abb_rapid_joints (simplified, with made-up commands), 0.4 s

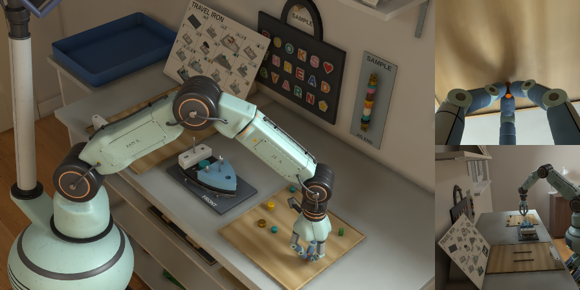R joints 51 41 82 9 52 -16, 345 -457 33, 0 0 -100, 76 -65 0, 5, tips 0 -10 146, 10 6 146, -9 5 146. Torso joints 245. Base. Camera -560 -1107 1261, 52 58 -62, 75 -66 0
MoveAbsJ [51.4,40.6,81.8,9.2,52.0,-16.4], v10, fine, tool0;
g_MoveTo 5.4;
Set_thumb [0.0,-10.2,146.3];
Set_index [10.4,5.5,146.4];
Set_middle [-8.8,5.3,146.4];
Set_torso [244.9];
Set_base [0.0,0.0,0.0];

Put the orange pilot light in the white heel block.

MoveAbsJ [48.5,33.3,89.1,8.8,51.6,-13.2], v150, fine, tool0;
g_MoveTo 0.0;
Set_thumb [0.0,-4.6,143.4];
Set_index [2.9,1.4,142.3];
Set_middle [-0.9,1.0,141.8];
